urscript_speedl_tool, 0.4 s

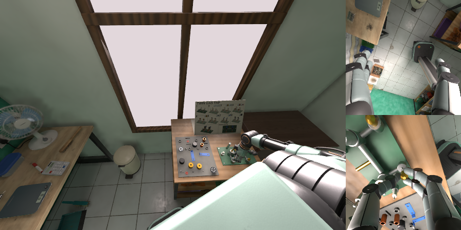R 435 783 342, 1 100 -5, -40 -4 -92, 3, tips 0 -13 145, 12 9 146, -12 6 147. L -554 340 26, 0 100 2, 90 -1 43, 126, tips 0 75 145, 12 -74 147, -12 -74 147. Base. Head -26 46. Camera 862, 0 72 70, 100 0 0

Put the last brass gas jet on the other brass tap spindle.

speedl(in_tool([0.006, -0.007, 0.010, 0.01, 0.02, -0.10]), a=5) # right
rq_move(255) # right
set_thumb([0.000, 0.000, 0.000]) # right
set_index([0.000, 0.000, 0.000]) # right
set_middle([0.000, 0.000, 0.000]) # right
speedl(in_tool([0.000, 0.000, 0.000, 0.00, 0.00, 0.00]), a=5) # left
rq_move(0) # left
set_thumb([0.000, 0.000, 0.000]) # left
set_index([0.000, 0.000, 0.000]) # left
set_middle([0.000, 0.000, 0.000]) # left
set_base([0.000, 0.000, 0.000])
set_head([0.00, 0.00])
